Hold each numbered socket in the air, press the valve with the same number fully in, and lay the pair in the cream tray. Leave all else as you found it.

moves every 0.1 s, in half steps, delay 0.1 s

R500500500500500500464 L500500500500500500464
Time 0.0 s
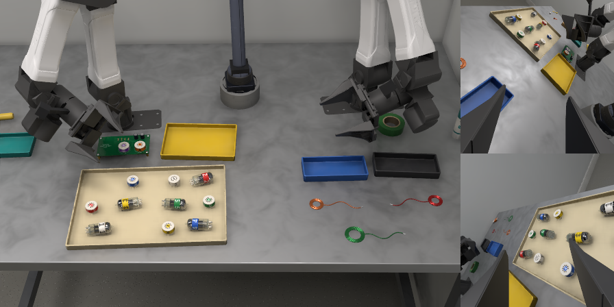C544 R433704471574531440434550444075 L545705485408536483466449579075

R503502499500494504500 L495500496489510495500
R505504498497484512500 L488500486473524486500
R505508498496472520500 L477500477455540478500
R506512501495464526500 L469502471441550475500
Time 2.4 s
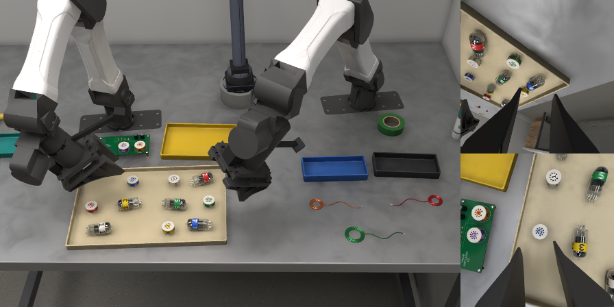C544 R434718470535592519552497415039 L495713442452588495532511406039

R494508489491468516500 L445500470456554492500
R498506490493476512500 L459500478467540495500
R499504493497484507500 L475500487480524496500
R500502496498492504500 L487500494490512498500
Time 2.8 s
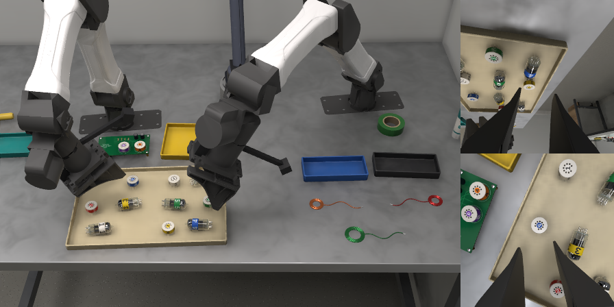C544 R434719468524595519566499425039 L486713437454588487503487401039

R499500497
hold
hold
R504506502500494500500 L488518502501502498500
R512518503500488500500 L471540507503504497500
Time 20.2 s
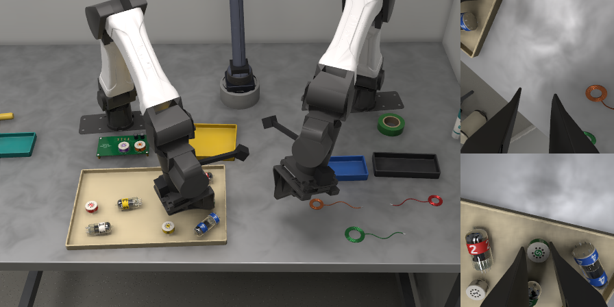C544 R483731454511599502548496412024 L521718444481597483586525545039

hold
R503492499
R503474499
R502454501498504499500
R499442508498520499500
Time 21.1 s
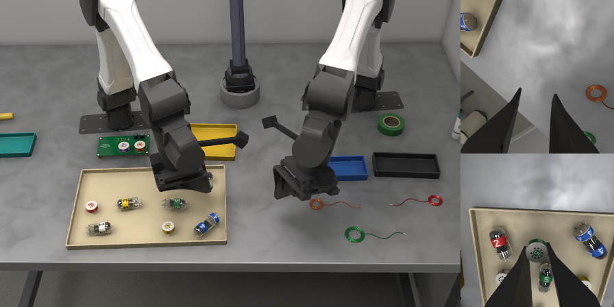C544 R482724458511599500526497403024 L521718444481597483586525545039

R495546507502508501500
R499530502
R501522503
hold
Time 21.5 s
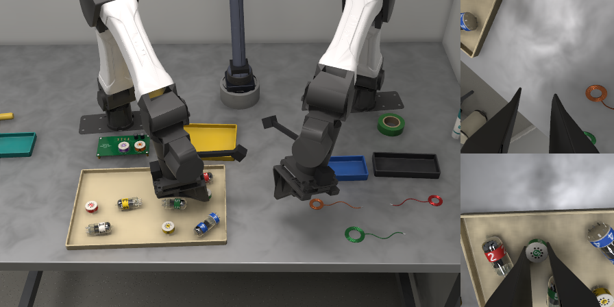C544 R481731459511599499522497403024 L521718444481597483586525545039

R498508504
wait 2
R497504501500500500500 L503498503500500500461
R496498498500500500515
L503498499502498501507
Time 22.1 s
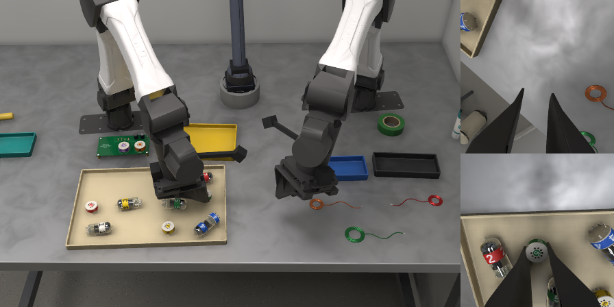C544 R481731458511599499522497403030 L522718445481597483586525545011

hold
L500498500
hold
hold
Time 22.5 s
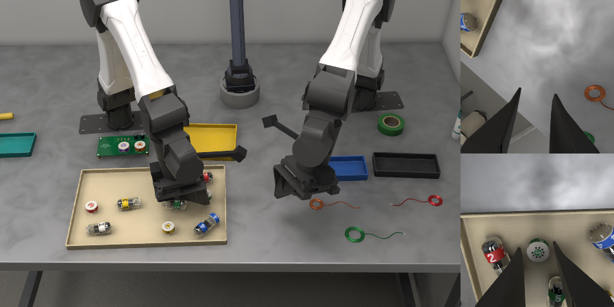C544 R481731459511599500522497403039 L522718445481597483586525546039

R499492497 L498500499
R499462497498498499500 L483502504505492504500
R495432496496490498500 L466502507511482509500
R467426490488458497500 L449506513519476512500
R435442485480424496500 L440508518523472512500
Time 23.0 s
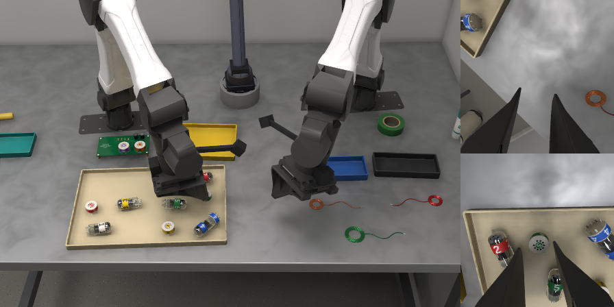C544 R480723458512599499528496404039 L517718446478597486581526553039

R415462485475406498500 L437508521526470511500
R414470487471400501500 L437508521526468511500
R419474491470400504500 L436508518526468509500
R423476491469400506500 L436508516527468507500
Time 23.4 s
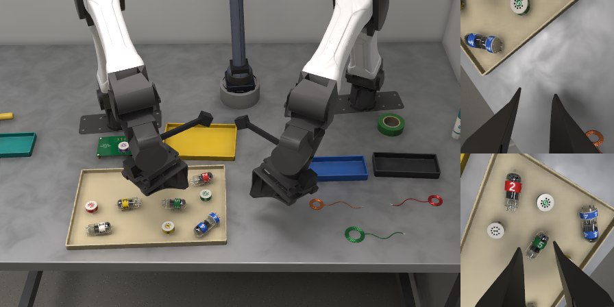C544 R464716455515598491579482441039 L505720449473596497566521572039

R429476489467402510500 L434508517528468506500
R436474486468404513500 L437510519528470506500
R447472486469410515500 L439510519529472504500
R457474488471422516500 L445510517525474502500
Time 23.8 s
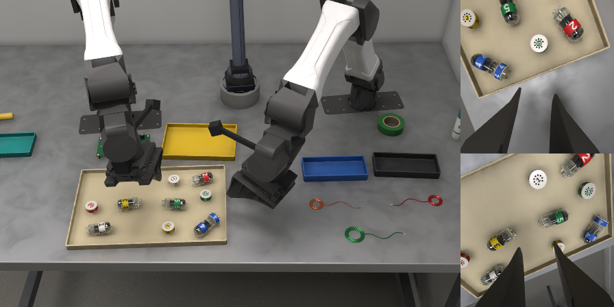C544 R450712453517597482598484507039 L493721452468594509548508587039

R467478490477440512500 L457508514520478500500
R477484492485458509500 L469506511515486500500
R486492496491476505500 L483504504508492501500
L493504501
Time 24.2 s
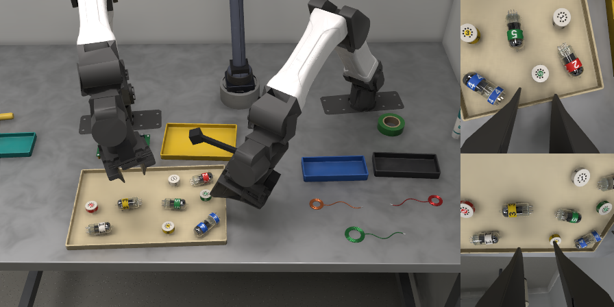C544 R444708452518595476589495545039 L486722455466593516536497593039

hold
hold
L492514508504502500500
L488526512506504501500
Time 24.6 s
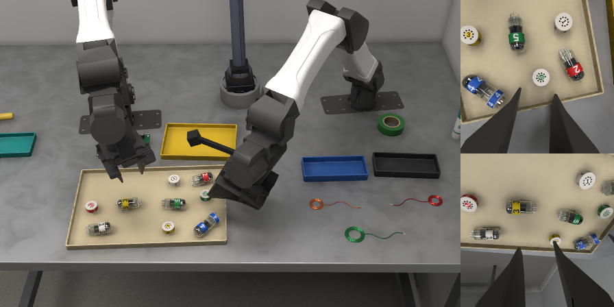C544 R444708452518595475588496547039 L485723455466592516536497593039

L483540514
L480544515504502502500
L481540514
L487530510503500499500
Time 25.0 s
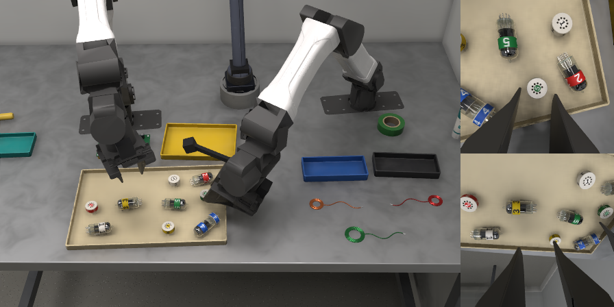C544 R444708452518595475588496547039 L482730457465592519537495593039

L496518505
L498512504
hold
hold
L500510504501500498461
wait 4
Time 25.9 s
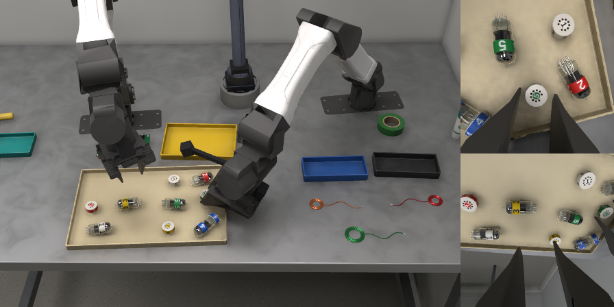C544 R444708452518595475588496547039 L481731458465592519537495593039

hold
hold
hold
L498494504
L498466504
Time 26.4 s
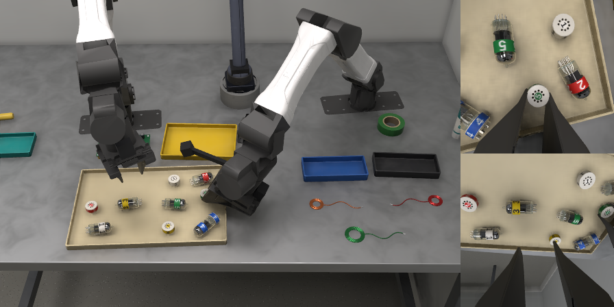C544 R444708452518595475588496547039 L481731458465592519537495593024

R509502500497490501500 L504440491498496504500
R523510501494470504500 L518422469491490516500
R538520503491448507500 L533418453484484526500
R550526506489432510500 L552424440480478531500
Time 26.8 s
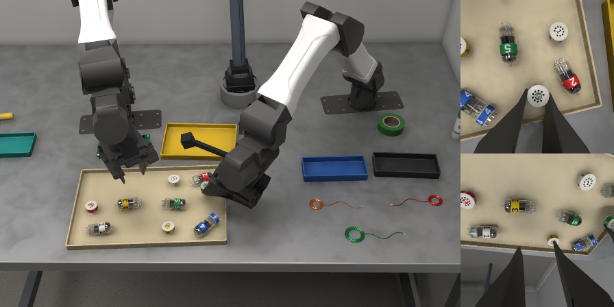C544 R447709452520595475582498558039 L483721455460590516533498594024

R557528505487424510500 L560436437480478531500
R559526504487422510500 L558448442482480527500
R557526505487426510500 L548458453484484521500
R554526506487432510500 L538466468487490516500
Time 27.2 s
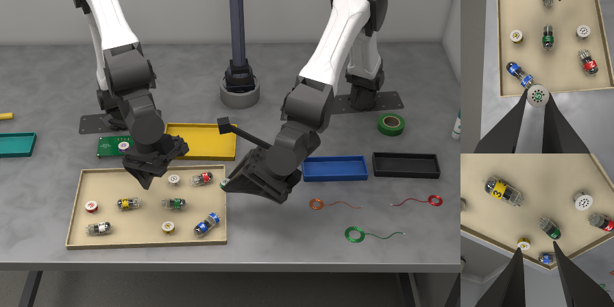C544 R458714452526594478543510590039 L495710442443582497518516597024

R545524506489442506500 L525474482492494509500
R534520506491456505500 L511484494
R522514505497472503500
R510508502499488502500
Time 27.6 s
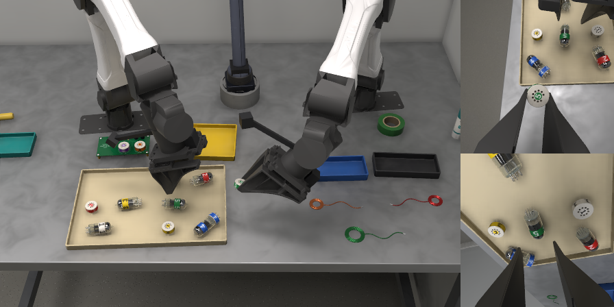C544 R466718454529594481508518598039 L499706439439579491513522597024

hold
hold
R504516495498498499500
R507532490
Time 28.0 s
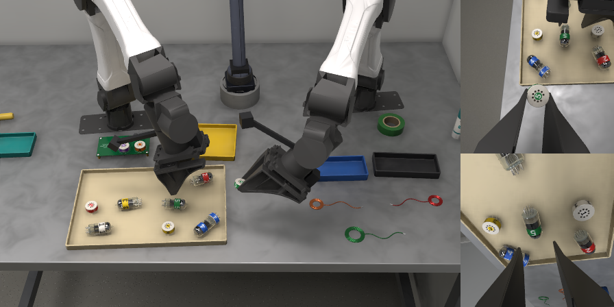C544 R467719453530594481505519598039 L499707439439579491513522597024

R508546491498500499500
R512548492
R511540496501500498500
R510528498
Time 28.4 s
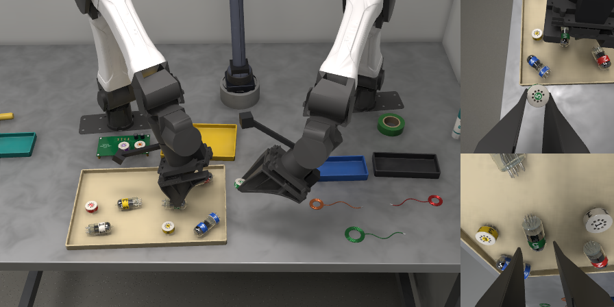C544 R469727451531593480506519598039 L499706439439579491513522597024

R506516502
hold
hold
hold
R499504502502500501461
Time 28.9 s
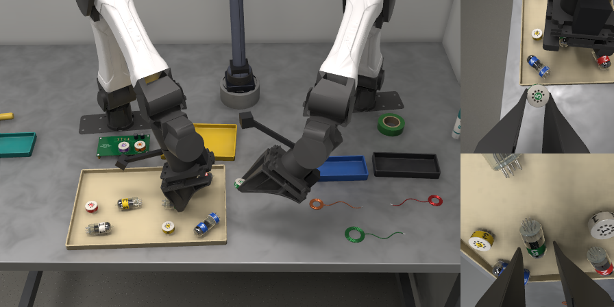C544 R470728451531593480505519598039 L499706439439579491513522597024

hold
hold
hold
R502484501 L490494502496502505500
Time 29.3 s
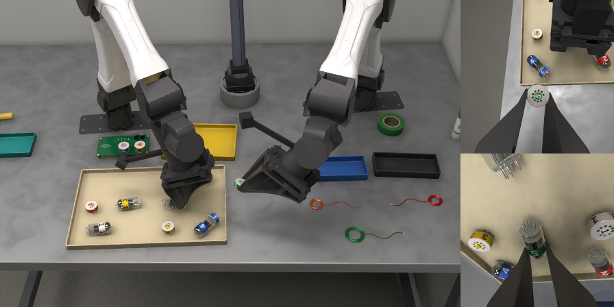C544 R470729451531593480505519598021 L499706439439579491513522597024

R501450498 L471494507491508511500
R496418505497496486500 L450496511485514515500
R489398521492488464500 L429496517481518518500
R478396536484482447500 L421500520481520520500
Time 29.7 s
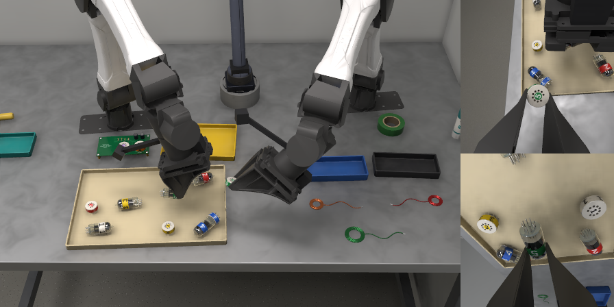C544 R468715453541589480504520598021 L490705441432572488518532593024

R474400541475480441500 L420506520482522521500
R476414544471478446500 L419508522482522521500
R479422543468480453500 L418506528482522521500
R484432541463482460500 L417502530481522520500
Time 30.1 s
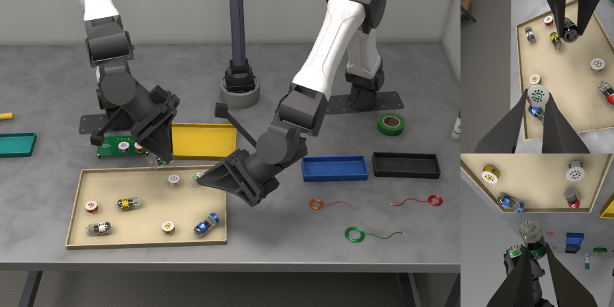C544 R463697460573563473502537593021 L474706444421560490525547585024

R486436538459484463500 L418498528482524521500
R497458523463486469500 L422500525482524521500
R511488494474492480500 L430502526482522521500
R519512480485496489500 L441504525486518518500
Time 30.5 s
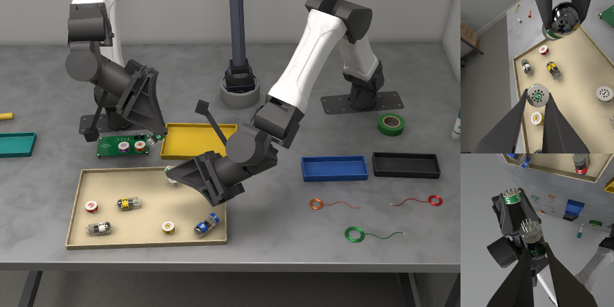C544 R463689464586540468504557582021 L459706449412548496529560574024

R517512481 L456502520490514513500
R511506490 L471500511494510508500
L486498507
hold
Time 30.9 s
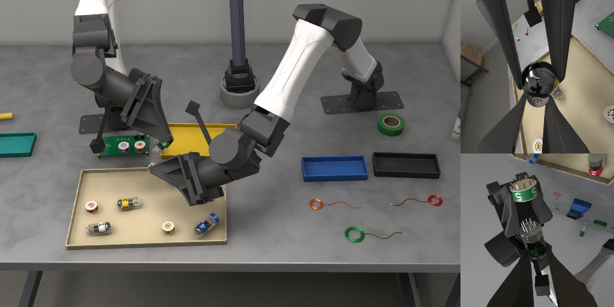C544 R465690462587537467504560580021 L453706452410543500530565570024

hold
R505516493503498499500
R507528488503498497500
R504526491
R502510496
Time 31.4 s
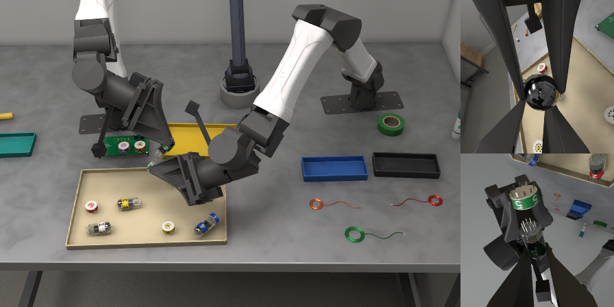C544 R465694460587537468505559581021 L454706452410543500530565570024

hold
hold
R504506495506496502500
R505512489509492504500
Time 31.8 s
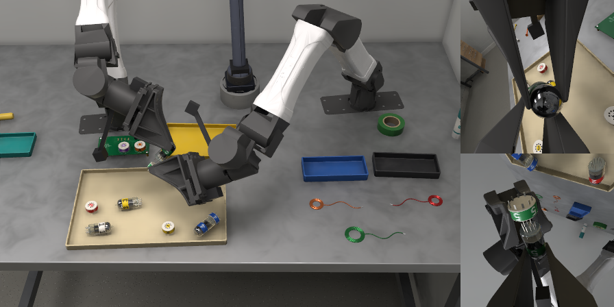C544 R466695460587538469504558582021 L454706452410543500530565570024

R498510488
R494506493502498501500 L497498503
R489506495501504503500 L497492503498502504500
R488512493503506503500 L498486506498504506500
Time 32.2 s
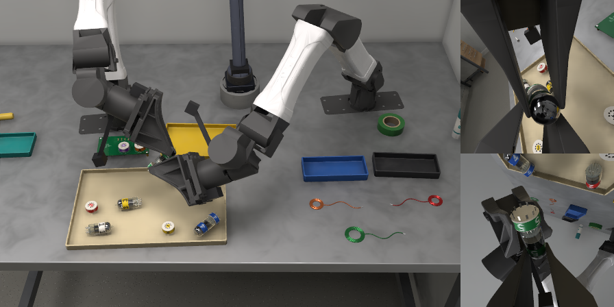C544 R465696458588540473501555583021 L454706452409543499530565570024

L498486506
hold
R490512493502506505500
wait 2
R476524490505510509500 L499470508496508509500
R464540487508516512500 L502452510496510514500
R444560482512524523500 L502428520494516519500
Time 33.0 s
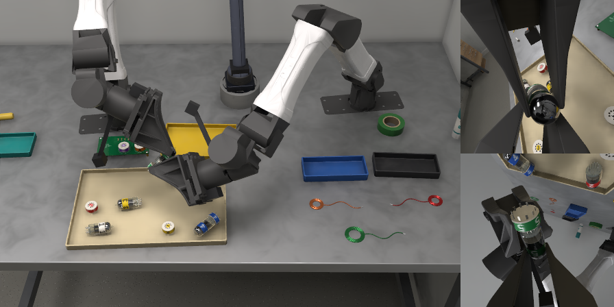C544 R465697458588539473501555583021 L454706451409542499530565570024

R421584481517534531500 L503400528491522526500
R399604480523542543500 L509374534489528535500
R379624478530552552500 L514350543487534540500
R359636483534560563500 L520328550485540546500
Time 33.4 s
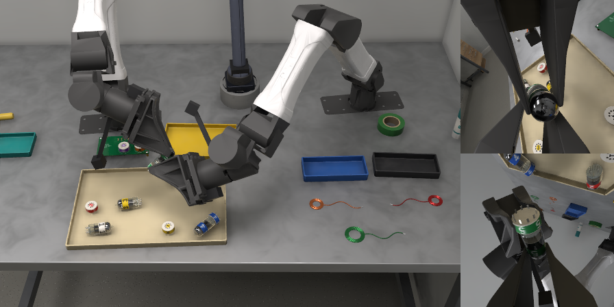C544 R463698458588540472501555583021 L454705451409541499529565570024

R343648485538564569500 L525312559481546549500
R342650486537564571500 L525308559481546549500
R344646487
hold
